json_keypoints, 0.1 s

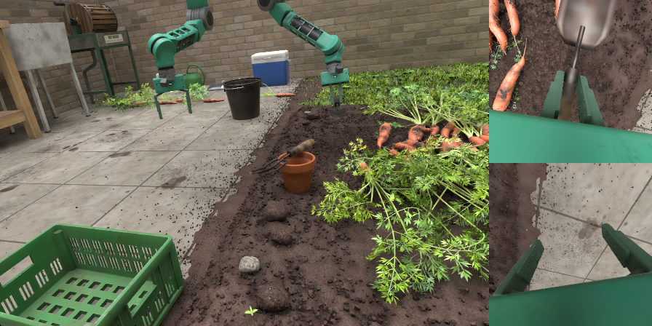R 280 -336 351, 2 1 -100, 25 -97 0, 104. L 180 328 276, 36 -4 -93, -26 -96 -7, 22. Base. Camera 1540 -79 626, -92 -1 -38, 4 99 -12
{"right": {"points": [277.7, -336.4, 471.0, 264.9, -275.5, 351.2, 295.4, -395.7, 351.0]}, "left": {"points": [136.1, 332.5, 387.6, 174.2, 307.9, 274.5, 185.4, 348.6, 277.3]}, "base": [0.0, 0.0, 0.000]}

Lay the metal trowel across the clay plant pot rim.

{"right": {"points": [284.0, -337.5, 472.4, 271.6, -276.8, 352.4, 302.1, -397.0, 352.4]}, "left": {"points": [142.6, 331.6, 388.6, 183.9, 317.5, 276.4, 189.3, 337.2, 277.7]}, "base": [27.7, -2.4, -0.070]}
